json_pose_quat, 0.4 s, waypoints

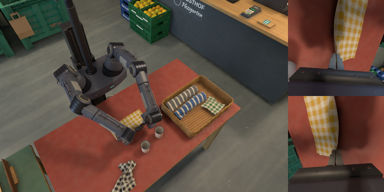R 551 -100 29, -46 1 -89, 89 -1 -46, 2. L 553 88 29, -46 0 -89, -89 0 46, 2. Base. Camera 1076 -299 1216, -48 35 -80, 61 80 -1
{"right": {"position": [0.551, -0.100, 0.029], "rotation": [0.167, -0.691, -0.684, 0.164], "gripper": 0.002}, "left": {"position": [0.553, 0.088, 0.029], "rotation": [0.166, 0.685, -0.689, -0.167], "gripper": 0.002}, "base": [0.000, 0.000, 0.000]}

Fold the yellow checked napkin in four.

{"right": {"position": [0.566, -0.100, 0.022], "rotation": [0.166, -0.691, -0.684, 0.164], "gripper": 0.003}, "left": {"position": [0.569, 0.088, 0.022], "rotation": [0.165, 0.686, -0.689, -0.167], "gripper": 0.003}}
